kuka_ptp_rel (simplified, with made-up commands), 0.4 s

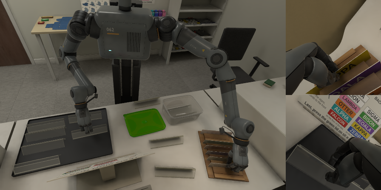R joints -25 37 -31 123 2 -47 26, 375 -192 44, 0 2 -100, 96 29 1, 17, tips 17 28 124, 25 61 125, 6 62 124, -13 40 66. L joints 56 66 -122 52 42 20 72, 590 556 49, 1 0 -100, -99 11 -1, 0, tips 17 -38 123, 24 -51 125, 6 -51 124, -13 -51 122. Torso joints 729. Base. Camera 905 51 814, -73 7 -68, 3 100 7

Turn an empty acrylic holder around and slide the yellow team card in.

R: PTP_REL {A1 0.48, A2 -0.15, A3 -0.08, A4 -0.38, A5 0.15, A6 -0.10, A7 -0.02}
R: GRIP(0.3)
R: SET_thumb({thumb_x -0.1, thumb_y 10.3, thumb_z -1.8})
R: SET_index({index_x -0.1, index_y -2.7, index_z -0.8})
R: SET_middle({middle_x 0.0, middle_y -0.1, middle_z -0.7})
R: SET_ring({ring_x 0.2, ring_y 1.0, ring_z -2.1})
L: PTP_REL {A1 0.20, A2 0.11, A3 -0.14, A4 0.14, A5 -0.11, A6 -0.02, A7 0.15}
L: GRIP(0.3)
